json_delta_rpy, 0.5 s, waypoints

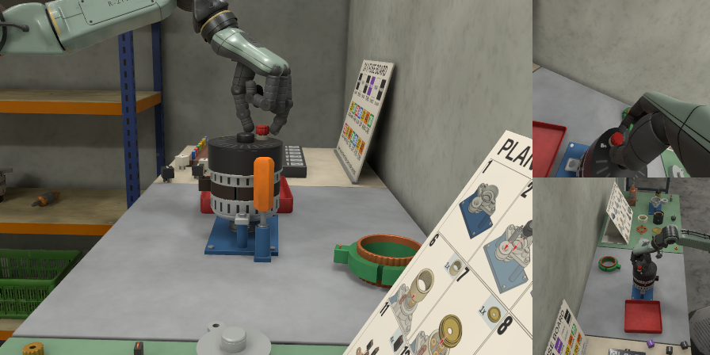R 639 -170 197, 1 1 -100, 68 -74 0, 15, tips 19 32 148, 21 79 150, 8 52 82, -13 49 73. Base. Camera 238 -950 323, 45 86 -25, 89 -46 2

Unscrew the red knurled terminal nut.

{"arm": {"position": {"x": 0.6, "y": 0.2, "z": 0.6}, "rotation": {"roll": -0.4, "pitch": 0.1, "yaw": -41.2}, "thumb": {"thumb_x": 0.4, "thumb_y": -0.2, "thumb_z": 0.1}, "index": {"index_x": -0.3, "index_y": 0.8, "index_z": 0.0}, "middle": {"middle_x": -1.0, "middle_y": -0.1, "middle_z": 7.1}, "ring": {"ring_x": 0.0, "ring_y": 0.0, "ring_z": 6.0}}}
